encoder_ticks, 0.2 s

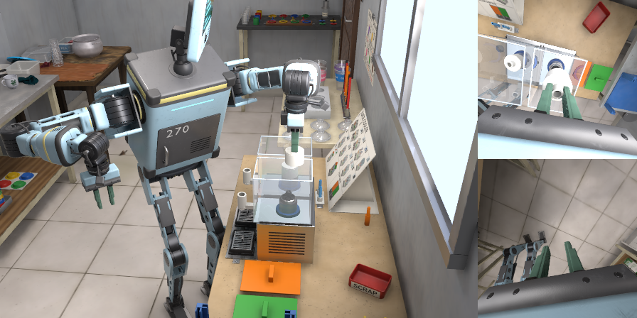R joints 139 96 -110 137 92 -96 42, 300 -404 241, 0 0 -100, 0 -100 0, 29. L joints 132 18 -89 62 103 -104 97, 589 135 413, 0 0 -100, 78 -63 0, 20. Torso joints 437. Base. Camera 1611 -660 1109, -75 44 -50, 52 86 -3
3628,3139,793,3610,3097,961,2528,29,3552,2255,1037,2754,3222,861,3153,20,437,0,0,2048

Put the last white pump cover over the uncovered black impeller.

3628,3139,793,3610,3097,961,2528,29,3512,2279,1032,2805,3200,897,3172,0,436,0,0,2048
